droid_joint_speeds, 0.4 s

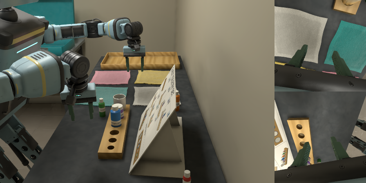R joints 119 57 -92 114 -78 82 -50, 444 -229 181, -6 20 -98, -96 -28 0, 53. L joints 110 46 -81 86 87 -96 -46, 564 294 178, 1 -1 -100, -100 -7 -1, 63. Torso joints 432. Base. Camera 745 -1011 624, -12 91 -40, 99 12 -2

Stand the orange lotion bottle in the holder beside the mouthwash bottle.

[-0.10, 0.65, 0.09, 0.12, 0.12, -0.05, -0.16, 0.52, 0.00, 0.00, 0.00, 0.00, 0.00, 0.00, 0.00, 0.43, 0.000, 0.000, 0.000, 0.000]
